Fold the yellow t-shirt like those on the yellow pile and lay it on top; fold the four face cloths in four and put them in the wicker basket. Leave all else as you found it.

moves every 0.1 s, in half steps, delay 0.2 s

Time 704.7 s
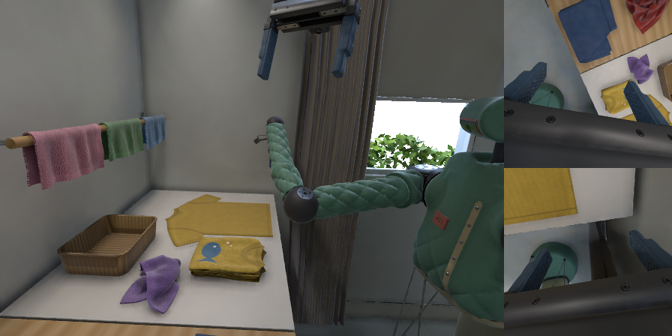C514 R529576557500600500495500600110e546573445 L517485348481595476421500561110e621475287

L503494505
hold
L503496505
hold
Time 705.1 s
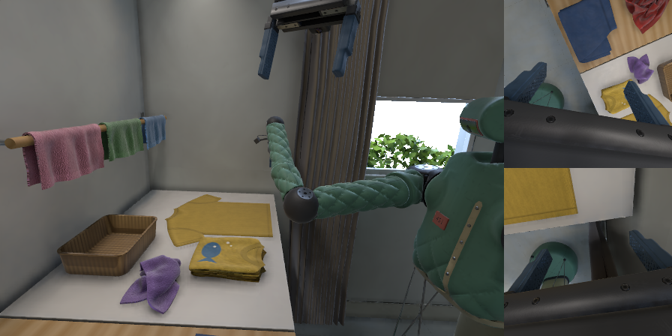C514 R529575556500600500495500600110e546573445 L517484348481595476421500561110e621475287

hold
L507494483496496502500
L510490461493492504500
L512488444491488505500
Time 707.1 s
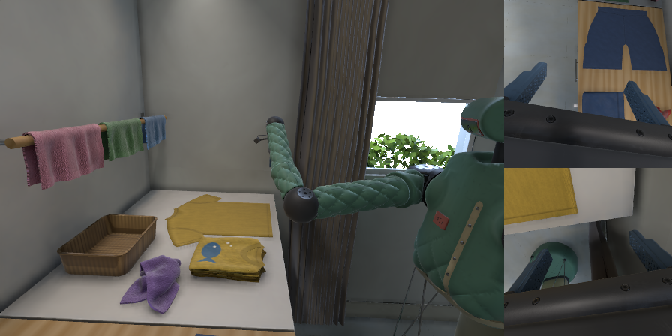C514 R529575556500600500495500600110e546573445 L530474281489574434402502519110e645479270

L512488453491490505500
L508490476
hold
hold
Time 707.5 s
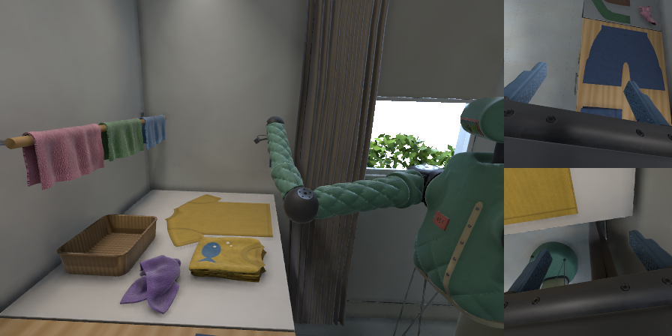C514 R529575556500600500495500600110e546573445 L532473271491570429401500513110e648480269

hold
hold
hold
L495500521501512497500
L485502541504524494500
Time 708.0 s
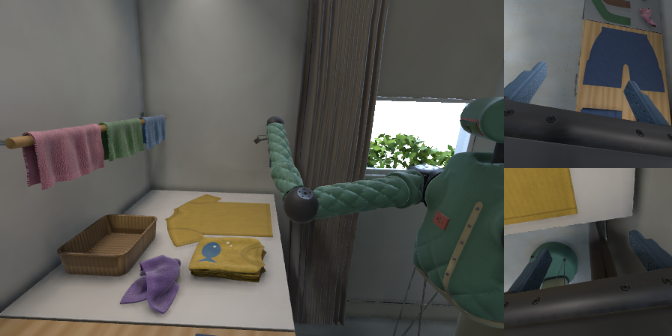C514 R529575557500600500495500600110e546573445 L532472271491570429401500513110e648480268

L482502552507530492500
L482500552507530492500e479498508
L483502551507530492500e481498507
L484502553507530492500e479500506
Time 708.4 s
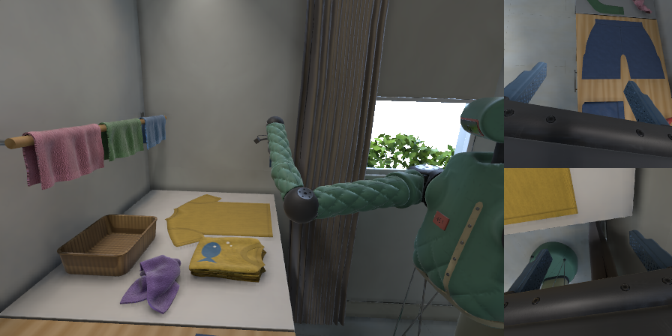C514 R529575556500600500495500600110e546573445 L529473277484572433403503526110e646480268

L486502552510530493500e478504505
L485502550510530493500
L487502549507530492500
L488502551507530492500
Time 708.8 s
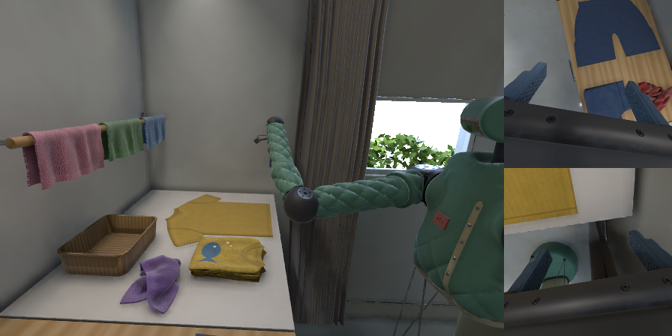C514 R529575556500600500495500600110e546573445 L525475288474578443413507549110e644480269

L489502553507532492500
L490502550508530494500e479504506
L491502549508530494500e480502505
L494500550507530492500e476504506
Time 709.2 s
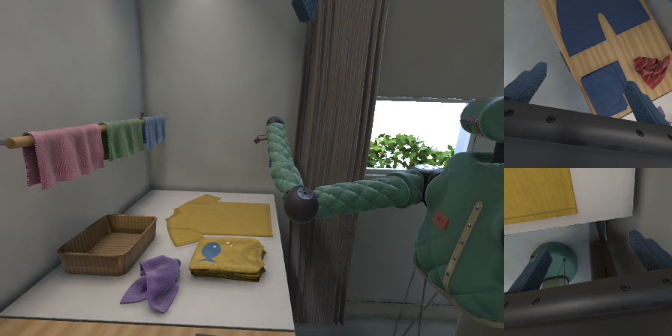C514 R529575557500600500495500600110e546573445 L522476298467582453426509567110e642481269

L494502550507530492500e473506505
L492504551507530492500e472506507
L494502550507530492500e472506507
L495500552508530494500e472506507
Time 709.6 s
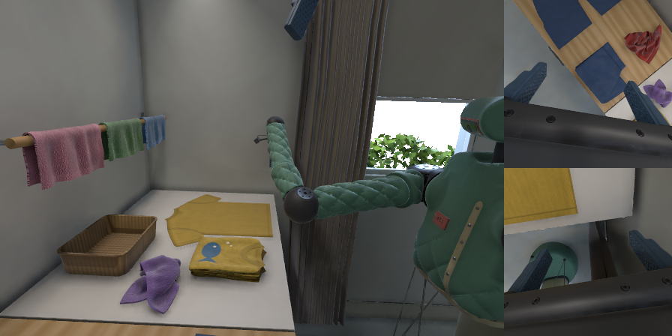C514 R529575557500600500495500600110e546573445 L520477307463586464441508580110e640481269

L498500548508530494500
L499502550509530491500
L498502548509530491500
L499502550507530492500
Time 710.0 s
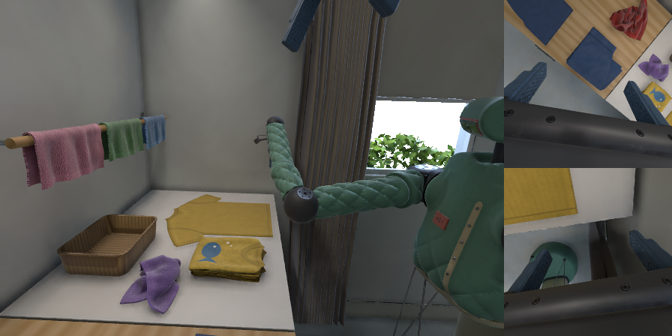C514 R529575557500600500495500600110e546573445 L518478317461589476459506591110e637482270

L499502547507530492500e471506510
L500500549507530492500e471504510
L502500548506530495500e471506508
L502500548504532495500e471508508
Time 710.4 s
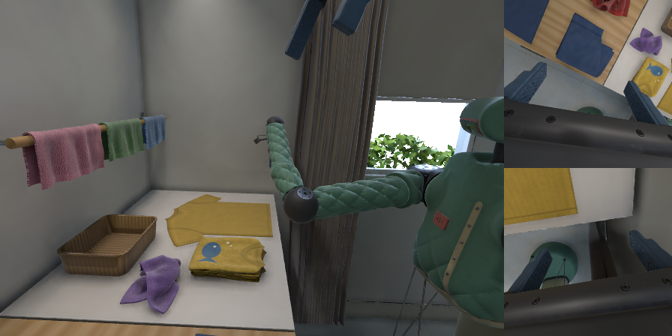C514 R529576556500600500495500600110e546573445 L517479327464593491483503599110e632483271

L501500547504532498500
L501500547504532500500
L503500546503532501500
L506500546501532502500
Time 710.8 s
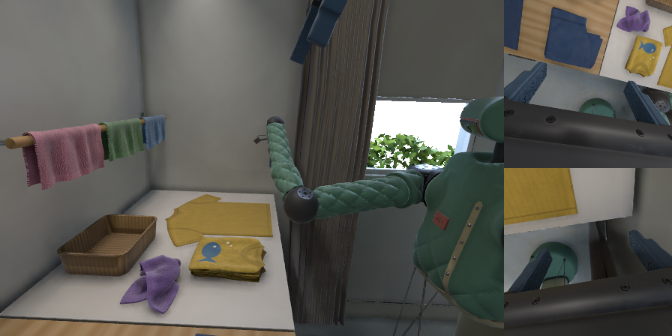C514 R529575556500600500495500600110e546573445 L517479337465594502506500600110e629485272

L507500548501532502500e474506511
L507500548503532501500e476506510
L507498546502532499500
L507500546500532500500
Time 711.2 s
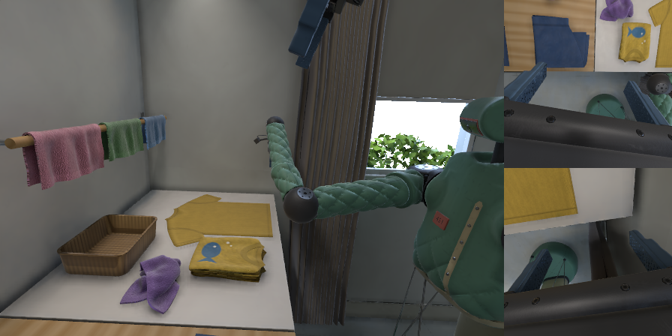C514 R529576556500600500495500600110e546573445 L517480346466593511528499596110e626486273

L509500545501532502500
L511500544503530501500
L513500543503532501500e473508509
L512500546501532502500
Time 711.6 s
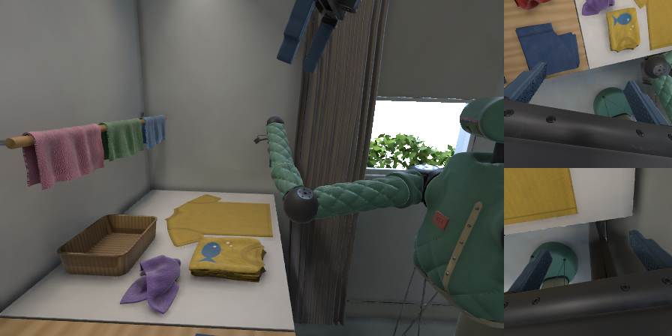C514 R529576557500600500495500600110e546573445 L518481355469593519549498587110e622488274

L514498545501532502500
L514500545503532501500
L514500545503532501500
L515500544501532502500e471508515
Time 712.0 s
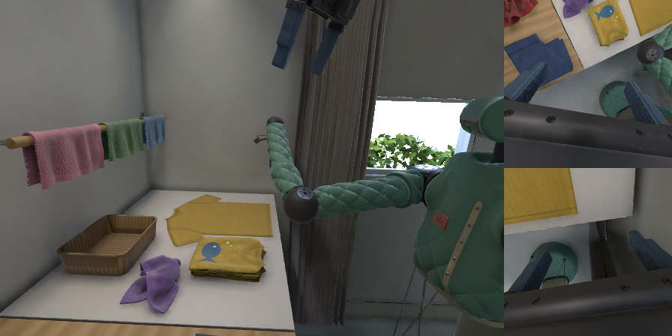C514 R529575557500600500495500600110e546573445 L521481363474593527568498573110e618489275

L518498545501532502500e471506515
L518500545502532499500e470508515
L519500542502532499500
L519500542501532502500
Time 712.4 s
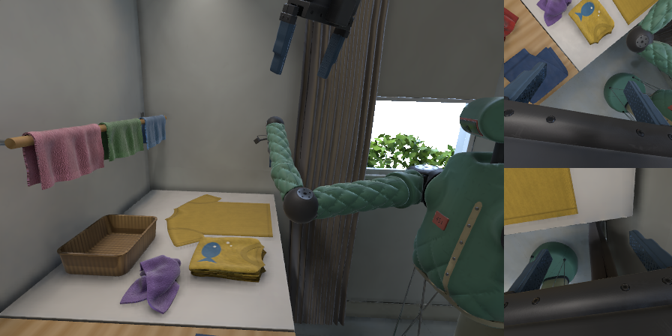C514 R529575556500600500495500600110e546573445 L523482372480592533583498556110e614490277

L518500540501532502500
L522498543503532501500
L522500543502532499500e469508518
L523500540501532502500
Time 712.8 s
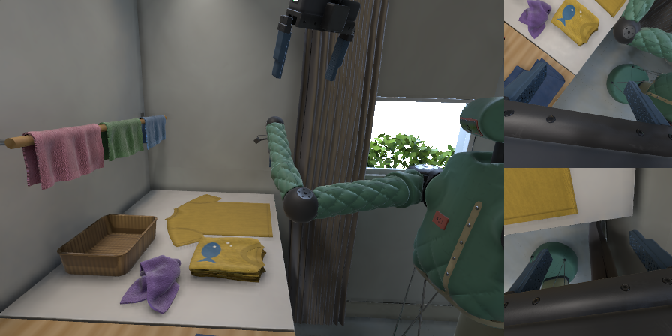C514 R529575556500600500495500600110e546573445 L527483380488592538593498535110e609492279

L524498539501532502500
L525498541503532501500
L524500539502532499500
L524500539500532500500e469508523
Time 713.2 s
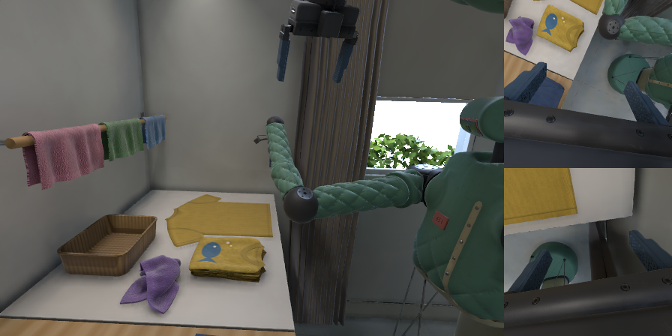C514 R529575557500600500495500600110e546573445 L530483387495591540599498516110e606492281

L526500538501532502500e470506524
L529498539501532502500e470508524
L529500539503532501500e465510524
L528500537503532501500e466508526
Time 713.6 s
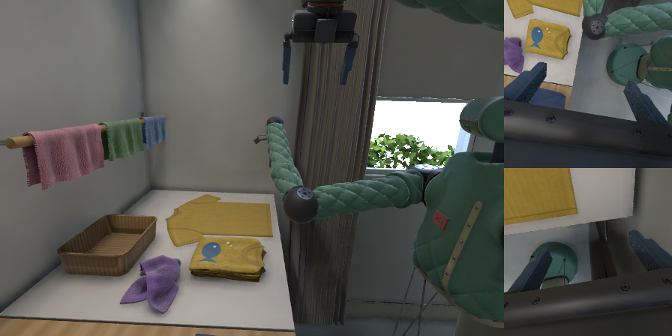C514 R529576556500600500495500600110e546573445 L535483394504591541600499493110e602493285

L528500537500532500500
L529500535500530500500
L519498524500518500500
hold
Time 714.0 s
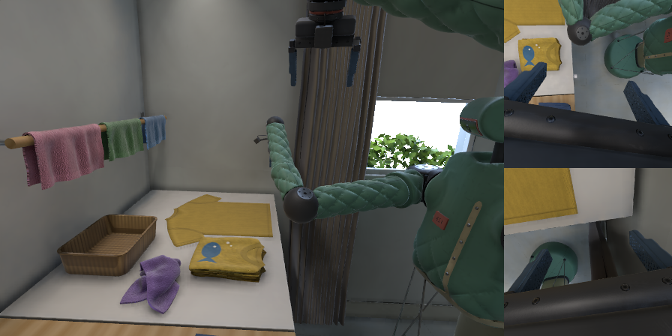C514 R529575556500600500495500600110e546573445 L541484403514591539595499467110e595494290

hold
hold
hold
hold
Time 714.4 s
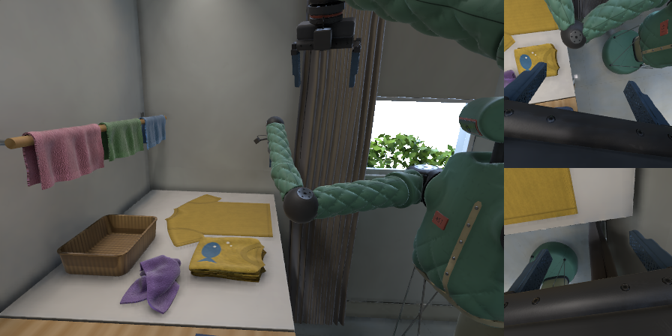C514 R529575556500600500495500600110e546573445 L542484404516591539593500462110e595494291

hold
L500498504
hold
hold
L504498503
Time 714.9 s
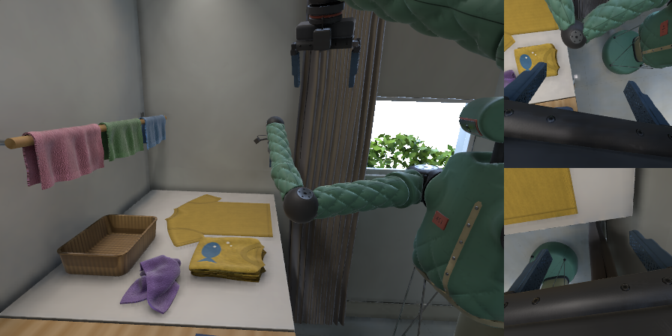C514 R529575557500600500495500600110e546573445 L542484405516591539593499462110e595494291

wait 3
R502500504e501502497 Le490500498
Re503498496 L504500503e491496496
Re504496494 Le489492492
R503502501e504498494 Le489492492
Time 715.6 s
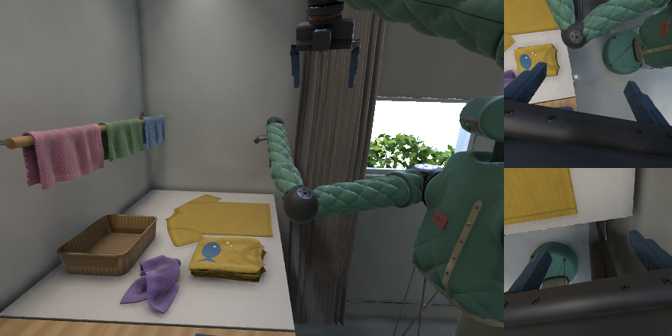C514 R529575557500600500495500600110e546572445 L542484405516591539593499462110e595492290

Re505492493 Le489486492
Re505492493 Le489486492
Re505490493 Le488486490
Re505490493 L502498504e488484490
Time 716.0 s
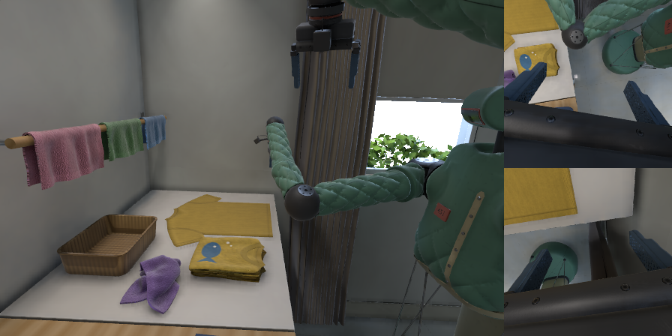C514 R529576557500600500495500600110e547569443 L542484404516591539593499463110e594489288

Re507488492 Le488484490
Re507488492 Le488482490
Re508488494 Le490482489
Re508486494 Le489482492
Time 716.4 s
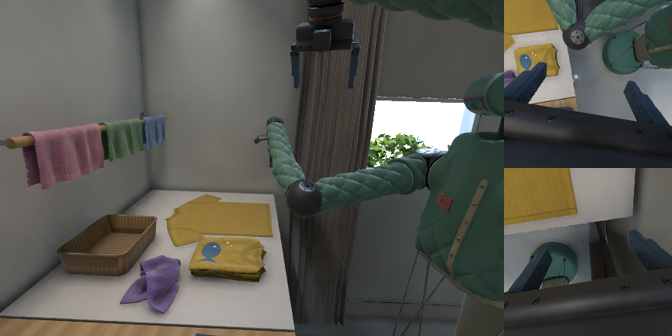C514 R529576557500600500495500600110e548567442 L542485405516591539593500463110e594485286

Re508488494 Le490484494
R503498501e506490495 L504496503e491488496
Re506492495 Le489490496
Re505492497 Le490492498
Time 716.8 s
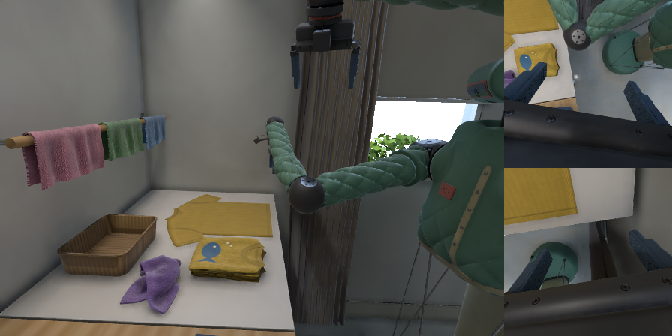C514 R529576557500600500495500600110e549563441 L542485404516591539593499463110e594480283

Re504494498 Le490494498
R504498503 L502496504
hold
hold
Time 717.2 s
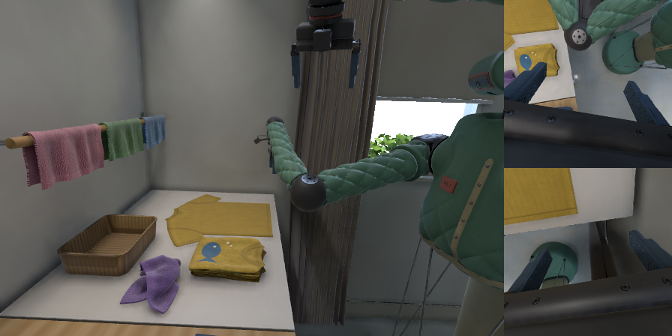C514 R530576556500600500495500600110e550560440 L542484404516591539593500463110e594476281

hold
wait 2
R501496502
R501494502e502498499 L503498501e491504500
R502490504 Le491502500
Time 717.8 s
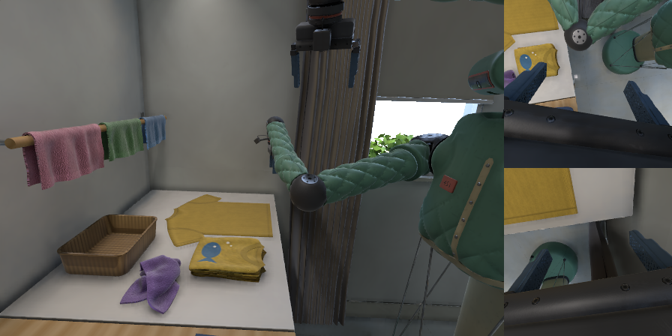C514 R530576556500600500495500600110e550560440 L542484405516591539593499463110e594476281

R504488503e502492499 Le491500500
R504486503e502492499 Le489500501
R501482502e501488502
R501480502e500488500 Le491496500
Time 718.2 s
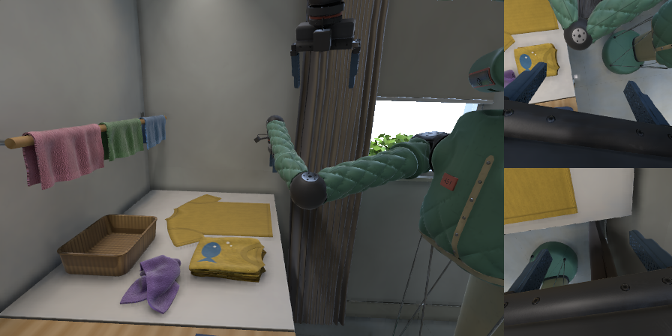C514 R530573557500600500495500600110e550558440 L542484404516591539593499463110e594475281

R501478502e502484499 Le491496500
R503474501e502480499 Le490494498
R504472503e502478499 Le490492498
R504470503e500476500 Le490490498
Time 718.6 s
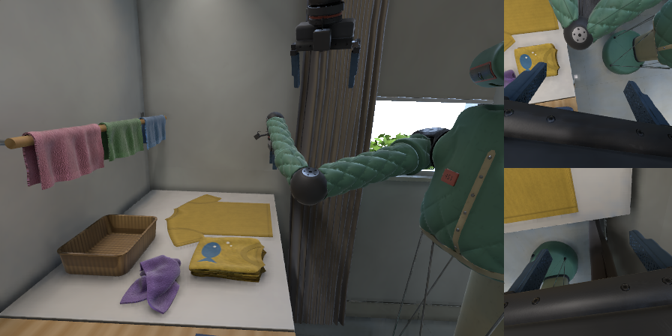C514 R529570557500600500495500600110e550555440 L542484404516591539593500463110e594473280

R502468504e501474502 Le489490496
R501464502e502472499 L502498504e489490496
R501462502e502468499 Le489486496
R504462503e502468499 Le489486496
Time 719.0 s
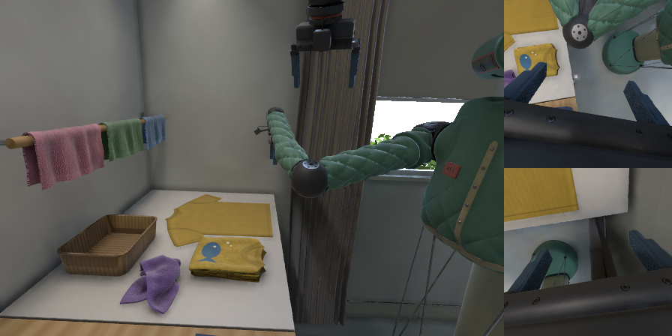C514 R529563557500600500495500600110e550547440 L542484404516591539593499463110e593469278

R504458503e500466500 Le489484496
R504458503e500466500 Le489486496
R501456502e500464500 Le489486496
R502454504e500462500 Le489484496
